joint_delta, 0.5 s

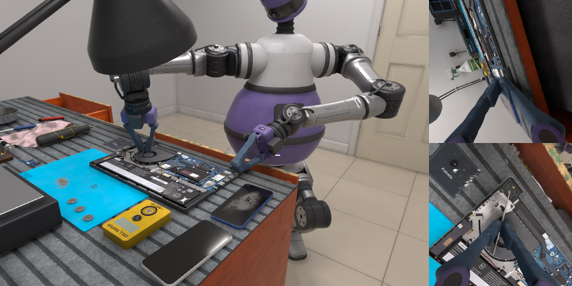R joints 73 83 -69 99 94 -105 28, 379 -507 786, -20 4 -98, 18 98 0, 1. L joints 77 -5 -94 77 27 -29 147, 524 -267 784, 47 -79 -39, -20 33 -92, 0. Torso joints 40. Camera 1191 -418 1126, -92 13 -38, 13 99 1

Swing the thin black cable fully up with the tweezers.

R507506510515492495458499 L499499497496501500499500
